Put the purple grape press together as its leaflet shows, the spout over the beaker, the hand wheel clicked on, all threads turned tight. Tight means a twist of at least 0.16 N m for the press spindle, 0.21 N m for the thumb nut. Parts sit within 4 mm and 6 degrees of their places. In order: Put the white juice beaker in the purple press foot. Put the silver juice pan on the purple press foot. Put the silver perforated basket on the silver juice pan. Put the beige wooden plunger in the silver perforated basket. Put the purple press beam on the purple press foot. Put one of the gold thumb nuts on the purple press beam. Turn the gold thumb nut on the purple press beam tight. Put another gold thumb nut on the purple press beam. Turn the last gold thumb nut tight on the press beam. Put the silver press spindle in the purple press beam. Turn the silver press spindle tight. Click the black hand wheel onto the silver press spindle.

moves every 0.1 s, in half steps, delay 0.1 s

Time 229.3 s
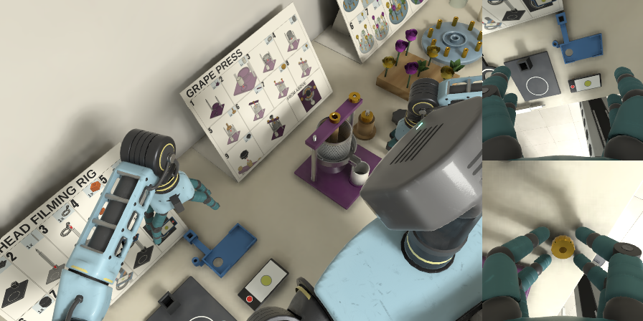C555 R580752421500600500592500460028t519478631i519522631m481521631r481478631e644668392 L446692354500600500586500552112t519566631i519434631m481434631r481566631e425650281

Rt500503500i500498500m500498500r500503500
Rt500505500i500495500m500495500r500505500
Rt500505500r500505500
Rt500505500i500495500m500495500r500505500
Rt500505500i500495500m500495500r500505500
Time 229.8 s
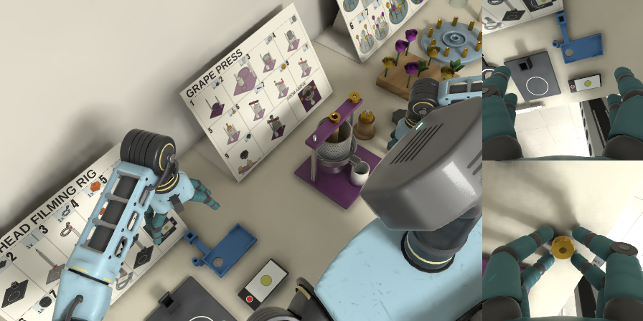C555 R580752421500600500592500460019t519483631i519518631m481517631r481482631e644668392 L446692354500600500586500552112t519566631i519434631m481434631r481566631e425650281

Rt500505500i500495500m500495500r500505500
Rt500505500i500495500m500495500r500505500
Rt500505500i500495500m500495500r500505500
Rt500505500i500495500m500495500r500505500
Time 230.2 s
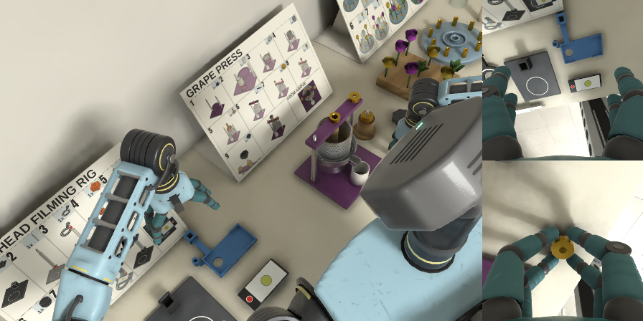C555 R580752421500600500592500460007t519489631i519512631m481512631r481488631e644668392 L446692354500600500586500552112t519566631i519434631m481434631r481566631e425650281

Rt500505500i500495500m500495500r500505500
Rt500504500i500495500m500495500r500505500
R500484497500494500500t500501499i500498499m500498499r500502499
R499462499500484500500t500508496i500489495m500489495r500511495
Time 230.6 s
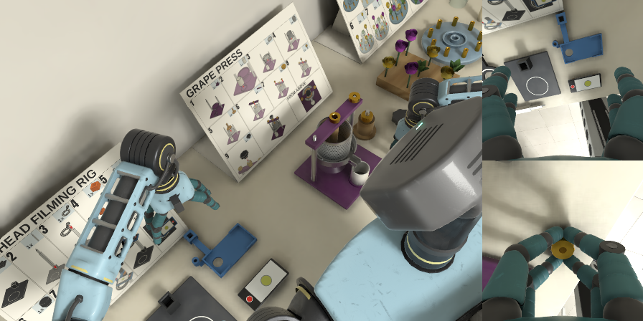C555 R580752421500600500592500460000t519494632i519508632m481508632r481492632e644668392 L446692354500600500586500552112t519566631i519434631m481434631r481566631e425650281

R494432497500462500500t500513493i500481490m500481490r500519490
R487410496500438500500t500516492i500477487m500478487r500522487
R477398492500420500500t499512494i500481489m500481489r500519489
R469396490499412499500
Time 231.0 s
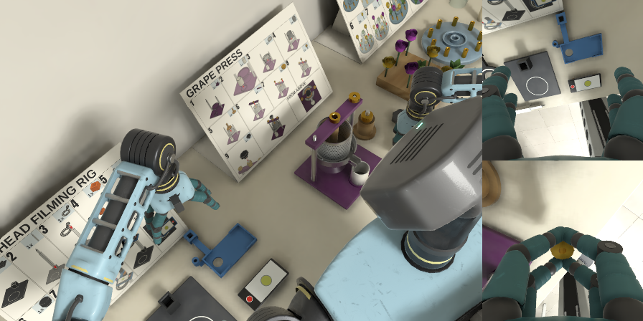C555 R578740421500600501599500483000t520498629i519504630m481502629r481497629e646667391 L446692354500600500586500552112t519566631i519434631m481434631r481566631e425650281

R456398489499410499500e480476525 Le500500500
R447402486499410499500e469470534
R437408485500410500500e459466541
R432412482500410500500e450460544
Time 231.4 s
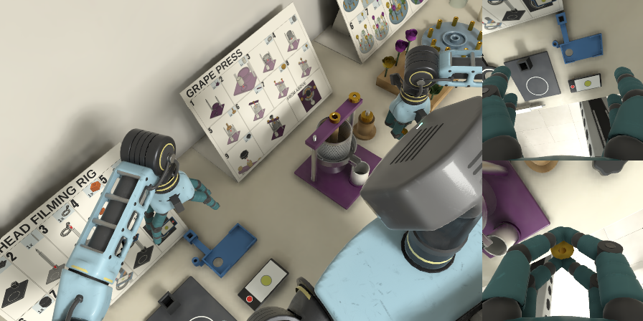C555 R571724419500600501594500535000t520499629i519505630m481502629r481496630e644664393 L446692354500600500586500552112t519566631i519434631m481434631r481566631e425650281

R426418480499408499500
R420422480499408499500
R416428479499410501500
R412432477499410501500
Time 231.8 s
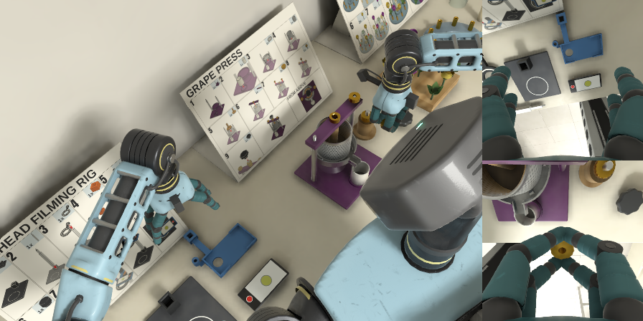C555 R558710417501600501563499577000t520499629i519505630m481502629r481496630e634657401 L446692354500600500586500552112t519566631i519434631m481434631r481566631e425650281

R411434474499410501500
R410436476499410501500
R409440475499410501500
R406442475499410501500e405462523
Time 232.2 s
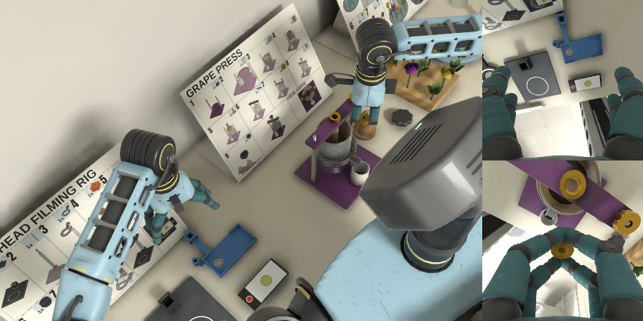C555 R543699413501600500516500599000t520499629i519505630m481502629r481495630e621651408 L445692354500600500586500552112t519566631i519434631m481434631r481566631e425650281

R403444475500410500500e401464517
R400452475501410501500e398468512
R409478475501412501500e406486510
R420512477500416503500e420504510
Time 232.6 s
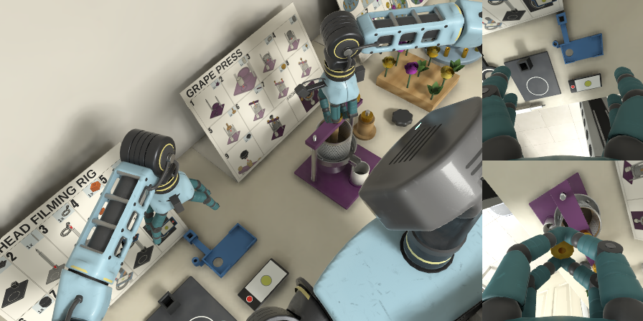C555 R526691409501600500464500593000t520499629i519505630m481502629r481495631e604645411 L445692354500600500586500552112t519566631i519434631m481434631r481566631e425650281

R444536483499432501500e442518509
R470548491499454501500e471524508
R490538496500476503500e487518505
R500522500501488501500e500510503
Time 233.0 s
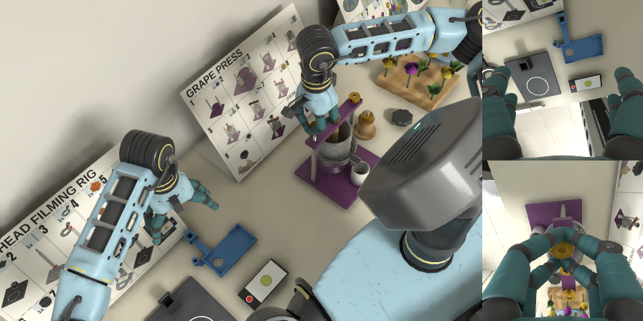C555 R517696406501600500433501574000t520499629i519505630m481502629r481495631e593646413 L445693354500600500586500552112t519566631i519434631m481434631r481566631e425650281

Re501504501
Ri500479488
hold
hold
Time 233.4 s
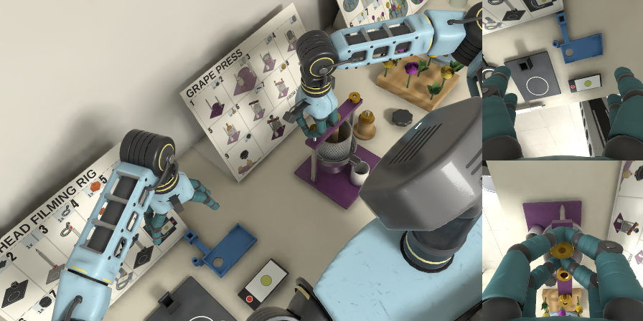C555 R517698407500600500430500572000t520499629i519505631m481501629r481495631e593647413 L445692354500600500586500552112t519566631i519434631m481434631r481566631e425650281

hold
hold
R503500497
R501502496499502501500
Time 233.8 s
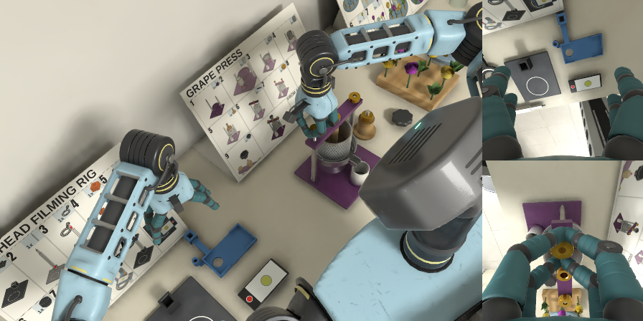C555 R517698407500600500430500572000t520499629i519505631m481501629r481495631e593647413 L445692354500600500586500552112t519566631i519434631m481434631r481566631e425650281

R498504496
R498506496
R498508496
R500510497
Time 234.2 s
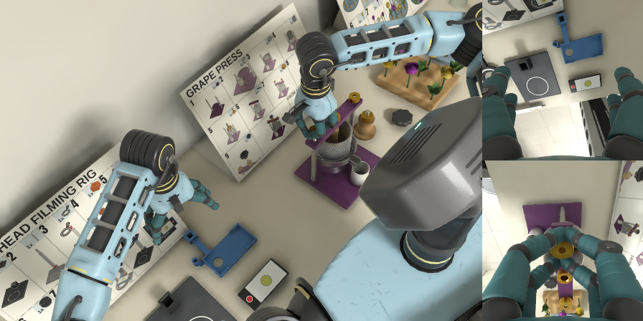C555 R516699406500600500431500572000t520499629i519505631m481501629r481495631e593648413 L445692354500600500586500552112t519566631i519434631m481434631r481566631e425650281

R503512497
R503512497
R503512497
R501510499
